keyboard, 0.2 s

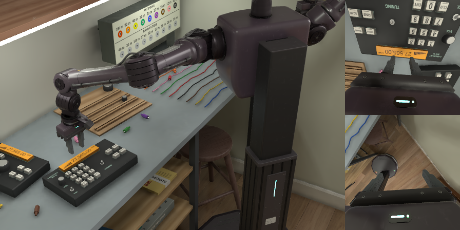R 585 708 1842, 0 100 0, 95 0 31, 110. L -379 935 1281, -3 100 8, -63 4 -77, 39. Base. Camera 1038, -1 53 85, 100 3 0

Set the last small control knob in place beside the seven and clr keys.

L> d14 r4 w59 i1
